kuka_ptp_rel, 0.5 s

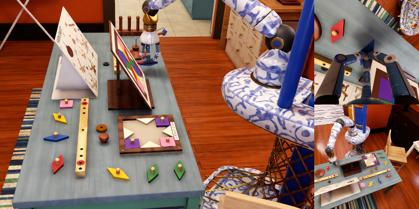R joints -10 54 -4 74 2 53 -133, 619 65 75, 0 -1 -100, -76 65 -1, 9, tips 0 -13 145, 10 6 145, -10 6 145. Torso joints 518. Base. Camera -387 1296 834, 51 -67 -54, -78 -63 4

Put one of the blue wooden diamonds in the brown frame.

PTP_REL {A1 -10.44, A2 -14.19, A3 0.17, A4 25.59, A5 -0.43, A6 -11.24, A7 5.86}
GRIP(0.0)
